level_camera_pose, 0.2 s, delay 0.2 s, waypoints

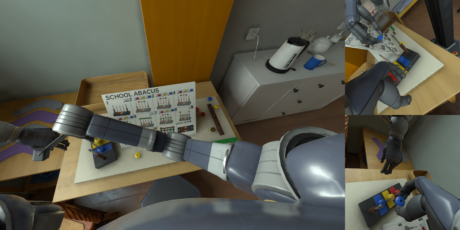R -339 476 201, 1 100 0, -85 1 53, 22, tips 15 28 124, 24 65 126, 6 65 125, -10 42 56, -22 42 51. L -519 564 183, 0 100 1, -99 0 -14, 46, tips 15 -16 125, 24 -77 125, 6 -77 125, -10 -40 66, -22 -39 60. Base. Head -11 57. Camera 689, 0 84 54, 100 0 0
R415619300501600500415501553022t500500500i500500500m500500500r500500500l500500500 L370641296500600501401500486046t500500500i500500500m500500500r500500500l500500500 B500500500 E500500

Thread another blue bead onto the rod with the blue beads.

R411620300500600500416500553008t502514496i499492498m500495499 L370641296500600500401500486046m500501500r500499499l500500499 E499500
